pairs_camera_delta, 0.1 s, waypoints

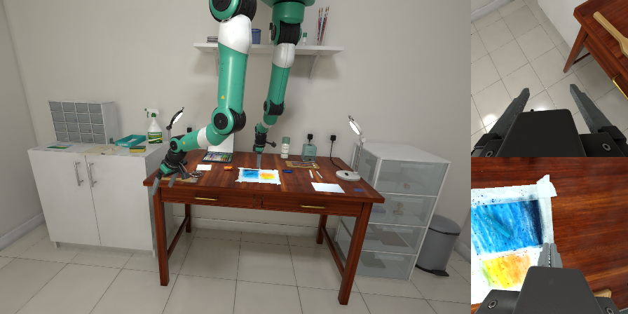R 144 52 1418, -2 88 48, 28 -46 84, 2. L -308 131 958, -44 74 51, 53 -25 81, 80. Base. Camera 517, 4 -95 -31

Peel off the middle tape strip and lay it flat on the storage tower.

R: position x=-1 y=+0 z=-1 rotation rx=+0.0 ry=-8.9 rz=-5.0 grip=+3 | L: position x=+0 y=+0 z=+0 | base forward=+0 left=+0 turn_left=+0.0
